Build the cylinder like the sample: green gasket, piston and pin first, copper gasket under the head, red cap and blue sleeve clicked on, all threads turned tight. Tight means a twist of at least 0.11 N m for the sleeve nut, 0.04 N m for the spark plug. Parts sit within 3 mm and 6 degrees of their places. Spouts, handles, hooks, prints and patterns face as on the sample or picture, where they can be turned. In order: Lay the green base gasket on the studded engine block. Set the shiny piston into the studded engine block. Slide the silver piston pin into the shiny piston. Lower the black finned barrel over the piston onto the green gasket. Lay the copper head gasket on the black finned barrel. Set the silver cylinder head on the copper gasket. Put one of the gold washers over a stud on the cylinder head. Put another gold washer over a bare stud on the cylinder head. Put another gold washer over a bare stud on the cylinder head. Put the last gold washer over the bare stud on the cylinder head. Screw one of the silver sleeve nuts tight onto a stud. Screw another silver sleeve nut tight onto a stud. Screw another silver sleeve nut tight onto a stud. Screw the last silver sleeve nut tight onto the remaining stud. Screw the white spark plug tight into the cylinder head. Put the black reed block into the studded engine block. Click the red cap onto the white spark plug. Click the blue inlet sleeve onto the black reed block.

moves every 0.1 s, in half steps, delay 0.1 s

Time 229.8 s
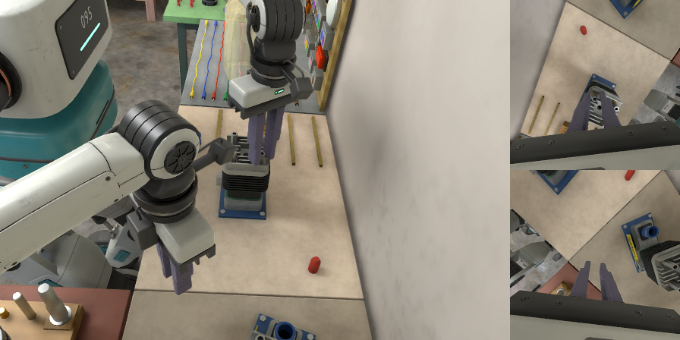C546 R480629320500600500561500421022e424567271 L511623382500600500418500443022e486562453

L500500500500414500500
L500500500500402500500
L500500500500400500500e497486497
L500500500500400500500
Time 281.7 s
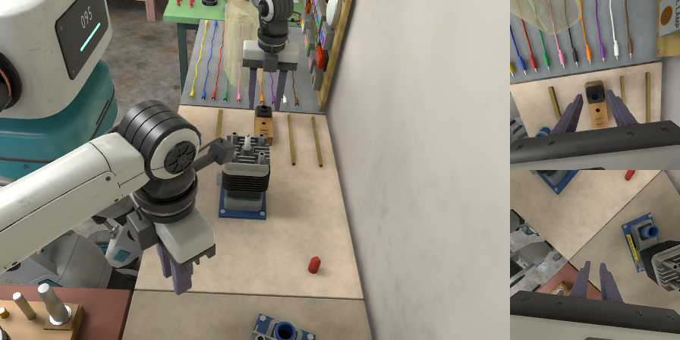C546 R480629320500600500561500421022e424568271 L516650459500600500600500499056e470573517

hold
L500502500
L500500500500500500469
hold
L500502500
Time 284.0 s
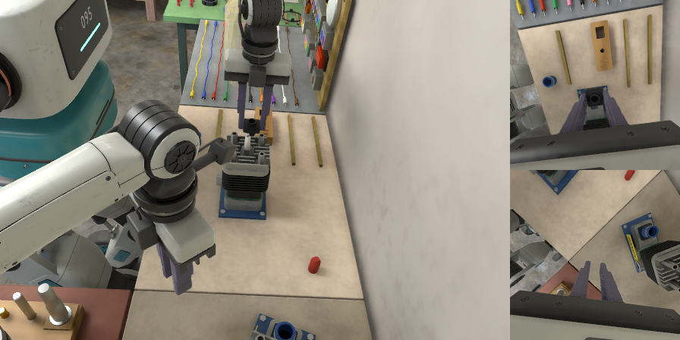C546 R480629320500600500561500421022e424568271 L507637420500600501600500499037e484565491

L491524463
L496514483
hold
hold
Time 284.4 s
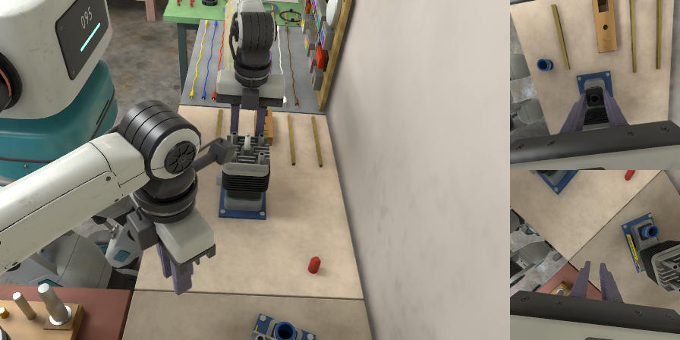C546 R480629320500600500561500421022e424568271 L504642410500600500600500499037e487567482

hold
L500504502492498500500
L500508502484498500500
L500508502484500500500
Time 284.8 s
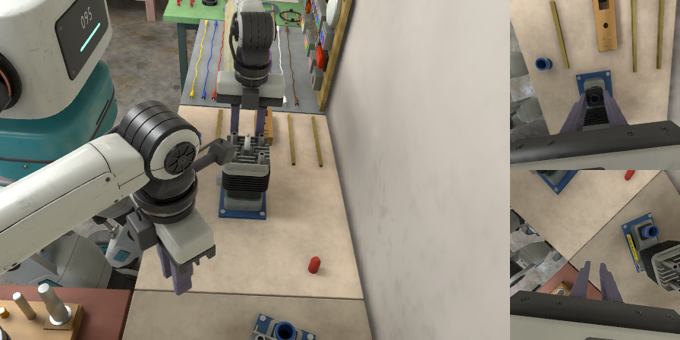C546 R480629320500600500561500421022e424568271 L505642410500600496600500500037e486568484

L500508502490500500500
L501506504
L501502504502500500500
L500502502510500500500
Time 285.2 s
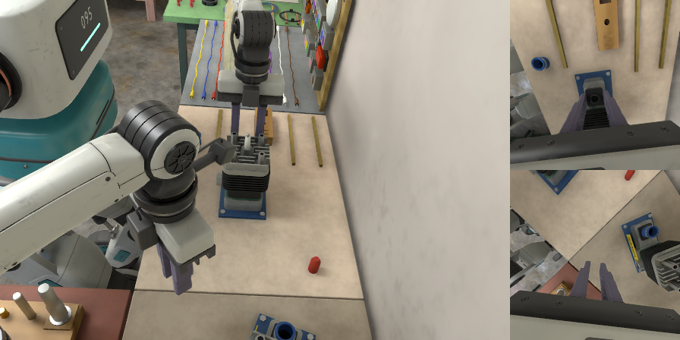C546 R480629320500600500561500421022e424568271 L505644411500599489600500500037e485571490

L500502498516500500500
L500502498515500501500
L500502500508500500500
L500502500
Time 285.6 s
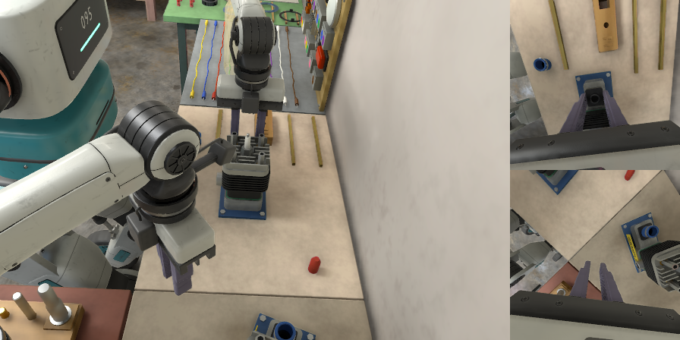C546 R480629320500600500561500421022e424568271 L505644410500600499600500500037e486569484

hold
hold
hold
L500512500
L500524500
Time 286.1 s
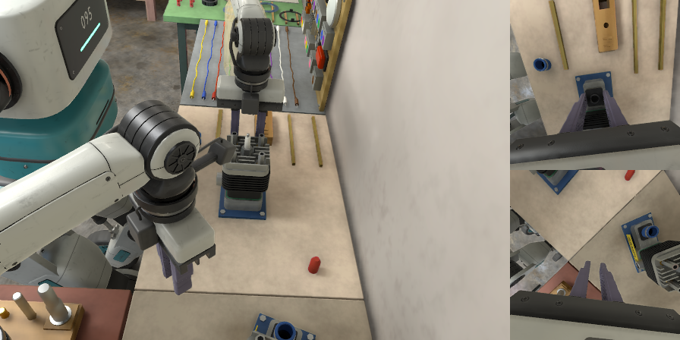C546 R480629320500600500561500421022e424568271 L505645410500600499600500500037e487569483

L500528500
L500522500
L500512500
hold
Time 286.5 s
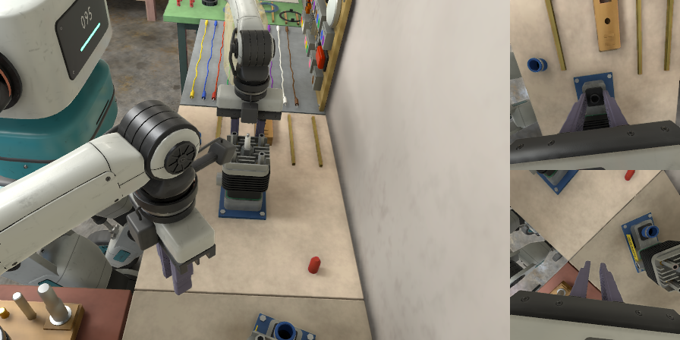C546 R480629320500600500561500421022e424568271 L505650410500600500600500500037e487572483

hold
L500502500500500500513
hold
hold
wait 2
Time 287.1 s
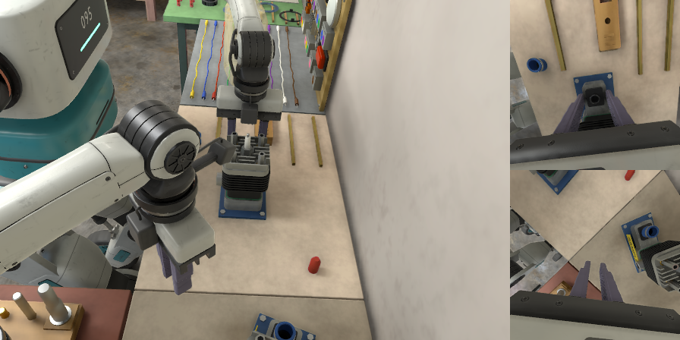C546 R480629320500600500561500421022e424568271 L505650410500600500600500500050e487572483

hold
R509496504500498500500 L499488502500502500500
R523490511500496500500 L495470505500504500500
R544492520500492500515 L483454514500516500500
R569500530500488500500 L464444531500536500500
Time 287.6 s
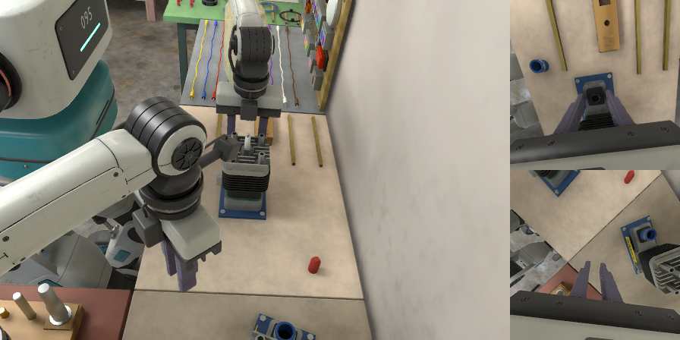C546 R483628322500600500562500422022e427566272 L504647411500600500600500498050e487571483

R586510539500484500500e586464541 L449446545500552500500
R593518543500484500500e588468548 L439452554500560500500
R595524544500484498500 L434460558502564501500
R595528544500484498500 L434466558502566501500
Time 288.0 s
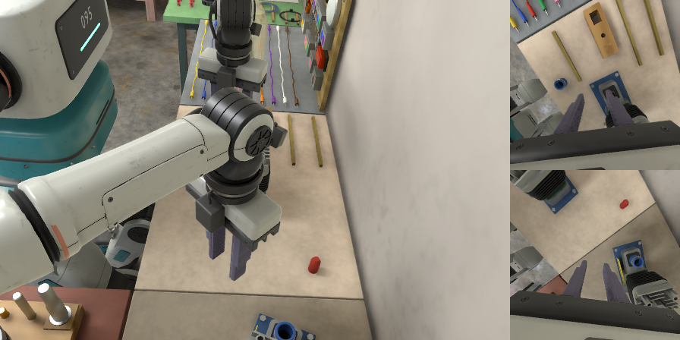C546 R501629329499600500571501429037e445559280 L494635420501600499593499463050e483565495

R595530543500484498500 L434472558500566502500e467486558
R595532543500482498500 L434478558502564501500
R593536541501482498500 L442488549502556501500
R588542538501484498500 L457498535500542502500
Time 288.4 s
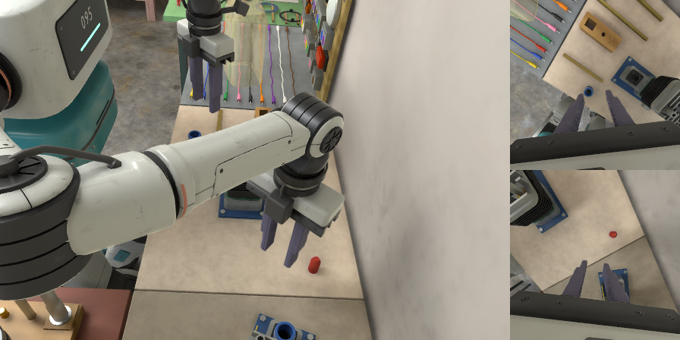C546 R522636339499600500579501439037e463559294 L479629433501600500564499423050e475562508

R574540531499488496500 L474504521500526502500
R551536522499492496500 L488502509
R527526510 L497500503
R511512501
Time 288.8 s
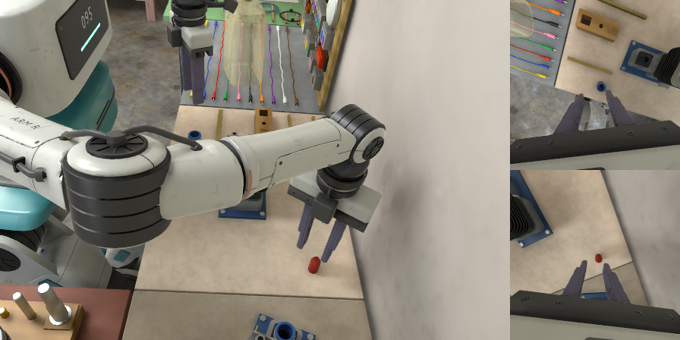C546 R537645346499600500585501447037e475565308 L473629438501600500545499411050e472563513

hold
R500500500
hold
R501508498
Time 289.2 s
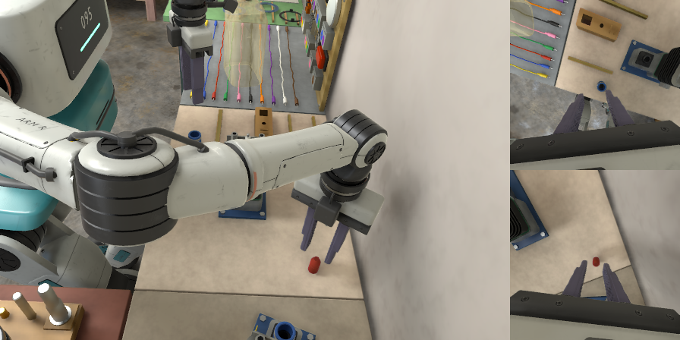C546 R539646347500600500585500447037e475566308 L473629438500600500546500411050e472563513

R503522495500498500500
R503536497
R502546500
R502544500
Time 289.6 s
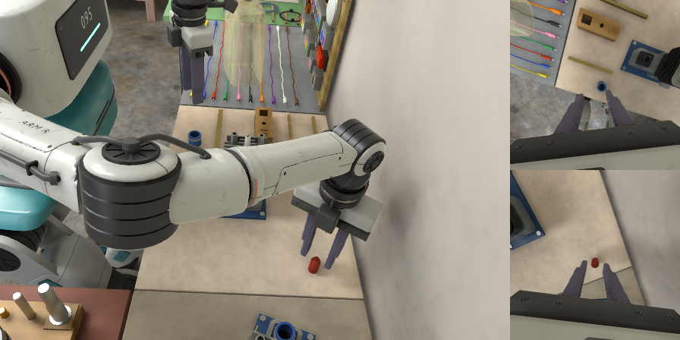C546 R539651346500600500585500448037e476568309 L473629438500600500546500411050e472563513

R500534500e506510507
R500520500
hold
hold
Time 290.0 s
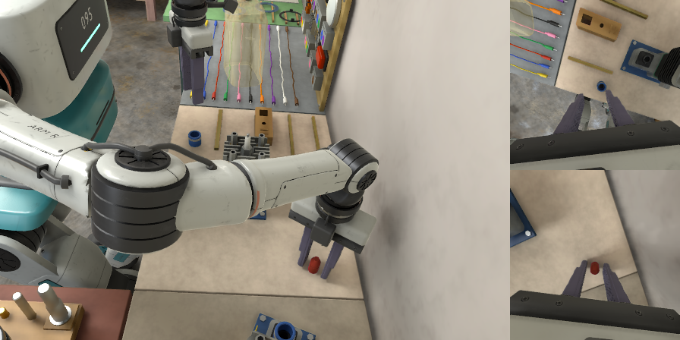C546 R539659346500600500585500448037e477571310 L473629438500600500546500411050e472563513

R500500500500500500471
hold
hold
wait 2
R500502500
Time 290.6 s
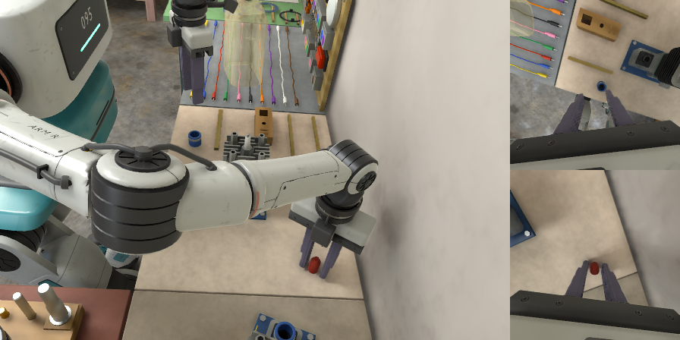C546 R539659346500600500585500448020e477571310 L473629438500600500546500411050e472563513

hold
hold
R499482502
R495458505
R491434513
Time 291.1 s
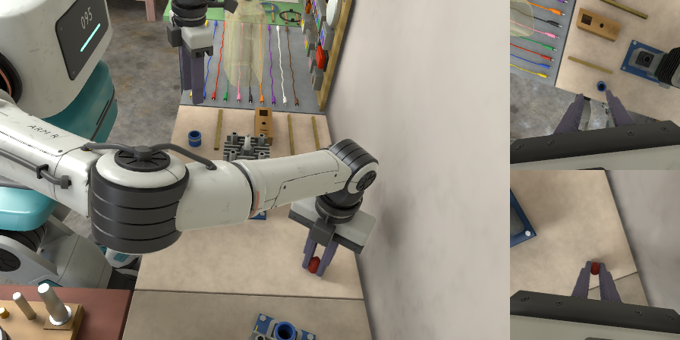C546 R539657346500600500585500448018e476570310 L473629438500600500546500411050e472563513

R482420521
R474416529
R468416539
R462422546
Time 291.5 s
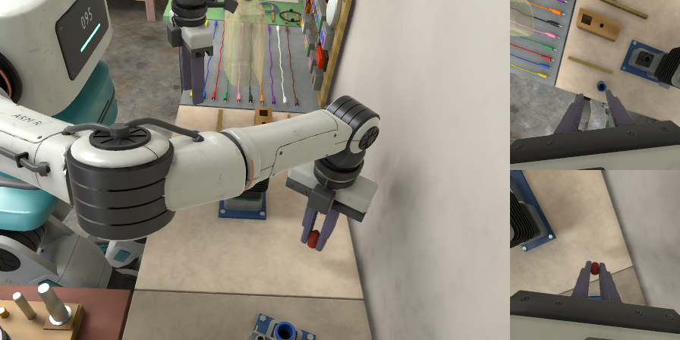C546 R535641351501600500585499448018e474562308 L473629438500600500546500411050e472563513

R457428552
R456432554e493456514
R452436557
R449440562
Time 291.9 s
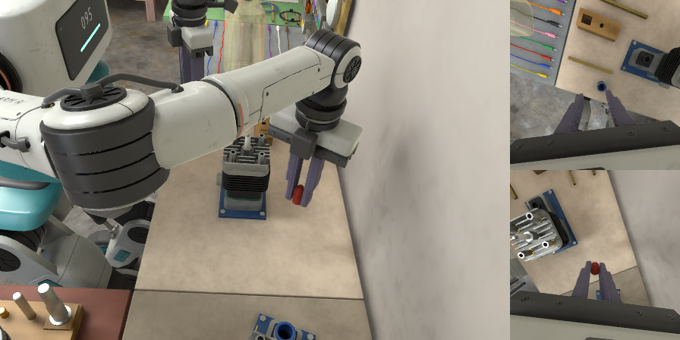C546 R526624362501600500585499448018e472553310 L473629438500600500546500411050e472563513

R448444564
R446452565
R444458567
R448472564
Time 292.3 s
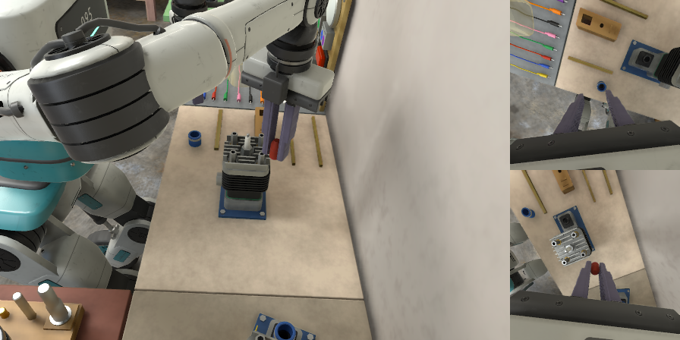C546 R515611376501600499585499448018e472545315 L473629438500600500546500411050e472563513

R456488554
R470508536
R486522518
R496518507
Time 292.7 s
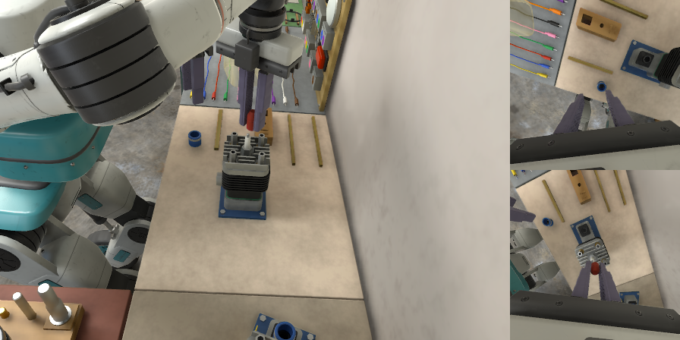C546 R505608388501600499585499448018e473541321 L473629438500600500546500411050e472563513

hold
R500500500 L500500500
hold
hold
R500504498500502500500
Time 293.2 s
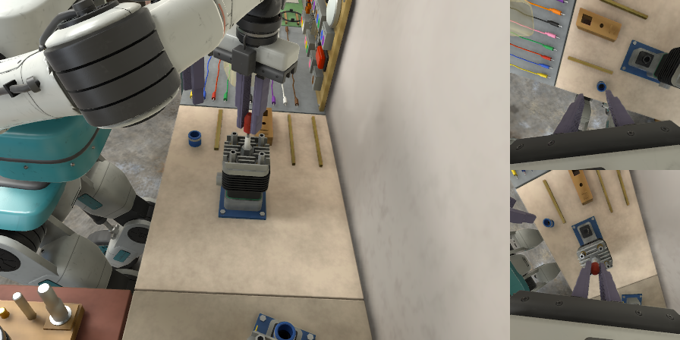C546 R505611389500600500585500448018e473542321 L473629438500600500546500411050e472563513

R500508498
R500510500
R500508500
R500508500
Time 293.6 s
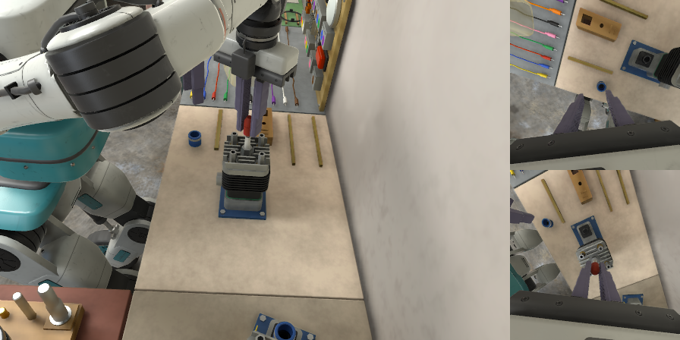C546 R504612389500600500585500447018e473543321 L473629438500600500546500411050e472563513

R500508500
hold
R500502500
hold
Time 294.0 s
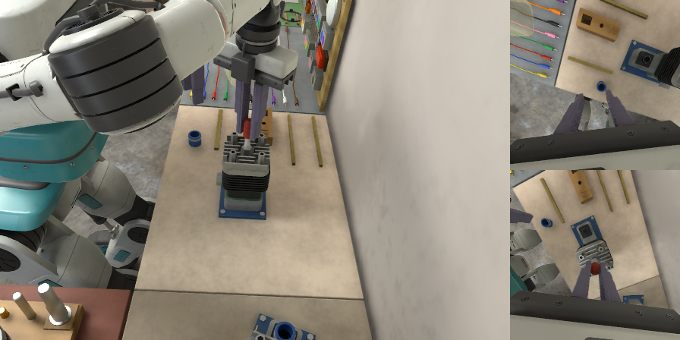C546 R504614389500600500585500447018e474543320 L473629438500600500546500411050e472563513

hold
R500510500
R500520500e502502500
R500524500e502502500
R500522500
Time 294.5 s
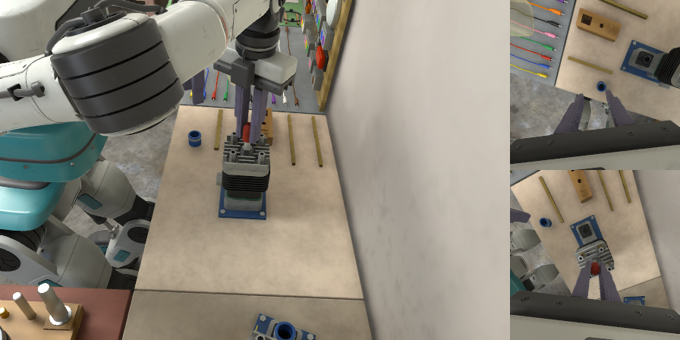C546 R504617389500600500585500447018e474544320 L473629438500600500546500411050e472563513

R500520500
R500526500
R500528498
hold
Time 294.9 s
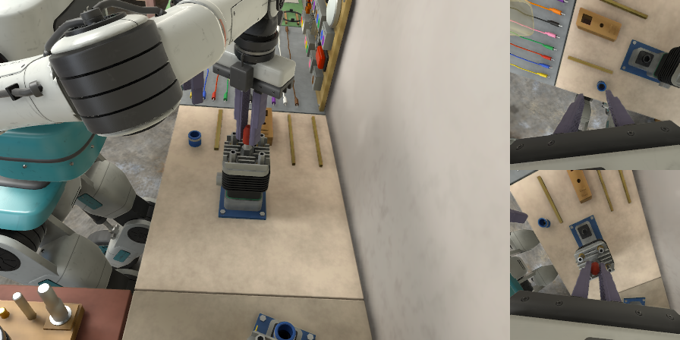C546 R504618389501600500585499447018e474544320 L472629438500600500546500411050e472563513

hold
R500534498
R500540498
R500544498
R500548498
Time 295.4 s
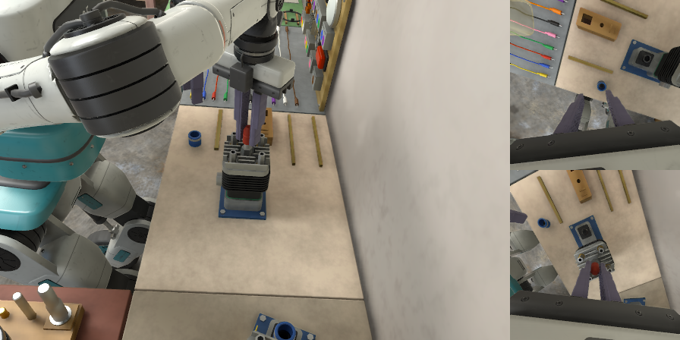C546 R505618389502600500585499447019e474545320 L472629438500600500546500411050e472563513

hold
hold
hold
R500520498
R500504498
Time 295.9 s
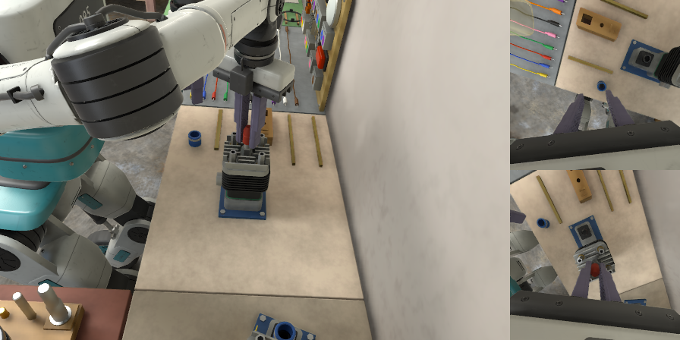C546 R505619389501600501585499447018e474545320 L472629438500600500546500411050e472563513

R500498498
R500496498
hold
hold
R500498498
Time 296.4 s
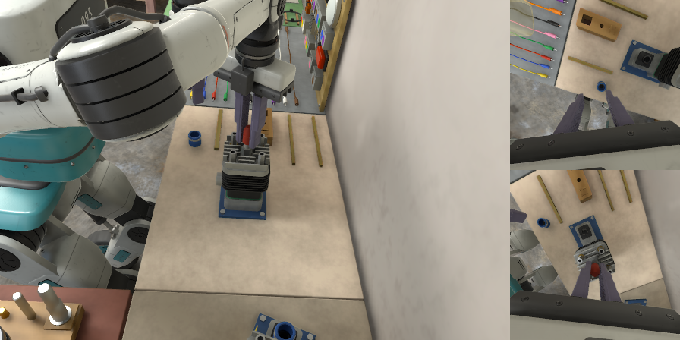C546 R505619389500600500585500447018e474545320 L473629438500600500546500411050e472563513

R500502498498500500513
hold
hold
hold
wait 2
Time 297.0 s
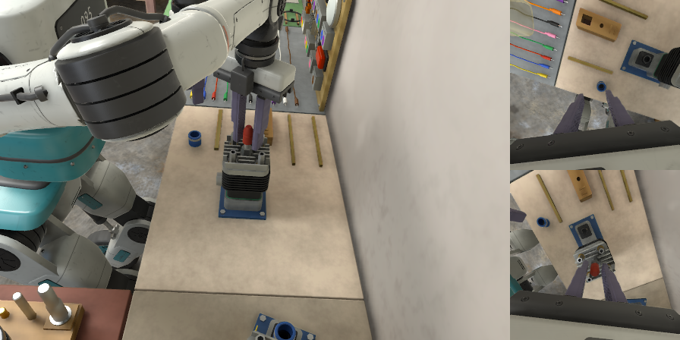C546 R505619389500600500585500447031e474545320 L473629438500600500546500411050e472563513

R500498500 L500502500
R500482500 L501508494
R500462500 L501520487500498500500
R494446493500494500500 L502538483500496500500
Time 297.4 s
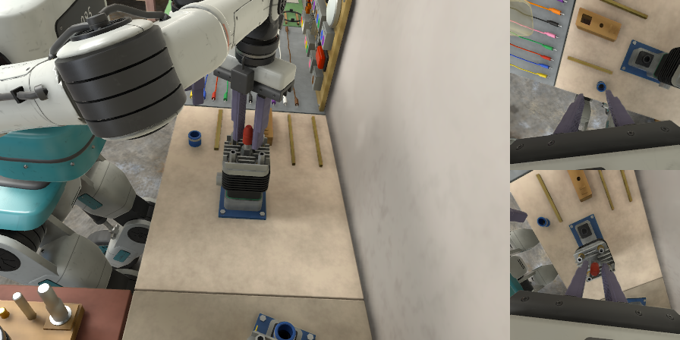C546 R505618389500600500585500447031e474545320 L473629437500600500546500411050e473563513

R488438484500484500500 L503556481500494500500
R475444467500466500500 L503564481500494500500
R463460451500450502500 L501562485500496500500
R457478443500442502500e469504442 L500550490
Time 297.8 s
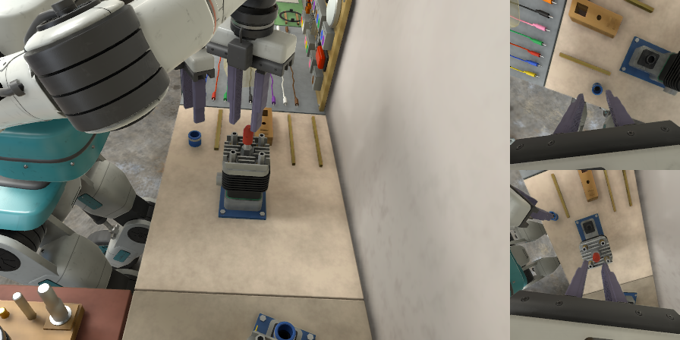C546 R502605385501600500591499459031e470541316 L473641434500600500549501413050e476569508

R454492439498438500500e466510438 L501534496
R454504439498438500500e468520438 L501518498
R456510439499438502500e467526440
R457518441499438502500e465530443 L500500500e498494500
